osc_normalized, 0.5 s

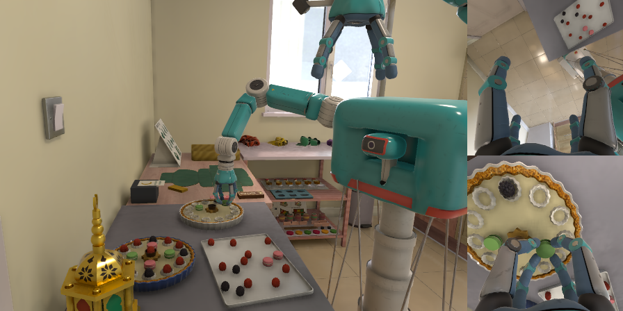R 402 -443 834, 0 0 -100, -7 100 0, 26, tips 0 -20 123, 21 0 123, 0 20 123, -19 0 123. L 523 220 1296, 0 0 -100, 0 -100 0, 126, tips 0 73 123, 73 0 123, 0 -73 123, -73 0 123. Base. Camera 952 605 1272, -47 -85 -21, -88 48 2

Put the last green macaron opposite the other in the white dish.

[0.003, 0.005, -0.115, 0.000, 0.000, 0.000, 0.82, 0.000, 0.000, 0.000, 0.000, 0.000, 0.000, 0.000, 0.000, 0.000, 0.000, 0.000, 0.000, 0.000, 0.000, 0.000, 0.000, 0.000, 0.000, -1.00, 0.000, 0.000, 0.000, 0.000, 0.000, 0.000, 0.000, 0.000, 0.000, 0.000, 0.000, 0.000, 0.000, 0.000, 0.000]
